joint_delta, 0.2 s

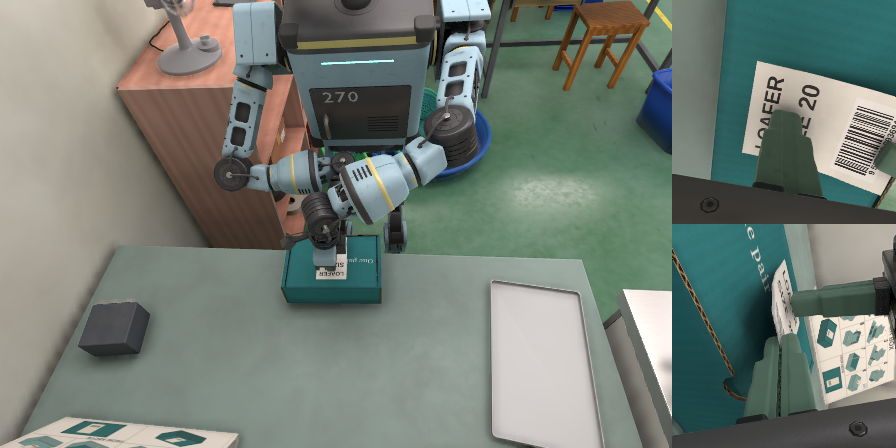R joints 57 23 -95 120 -35 -103 0, 413 -65 446, 95 -9 -29, 29 0 96, 0. L joints 104 -4 -108 65 96 -74 -20, 495 -66 445, -1 0 -100, -100 -2 1, 0. Torso joints 481. Base. Camera 997 65 1280, -60 -12 -79, -8 99 -9

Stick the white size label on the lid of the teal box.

R500501502498502504502499 L497513496550486509540501 B500500500
